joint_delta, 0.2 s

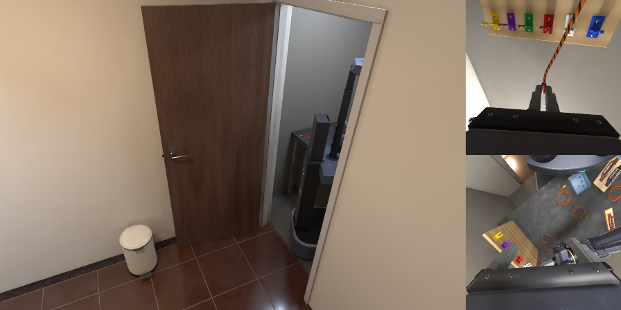R joints -59 16 -46 72 -8 101 12, 412 -172 1312, 0 0 -100, 0 100 0, 110. L joints -27 57 -9 81 -63 -65 35, 572 -200 1207, 23 -95 21, 97 24 2, 8. Torso joints 591. Base. Camera -590 -1883 2210, -8 83 -56, 99 10 1

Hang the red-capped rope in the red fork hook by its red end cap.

L480538510522572547423492 B500500500
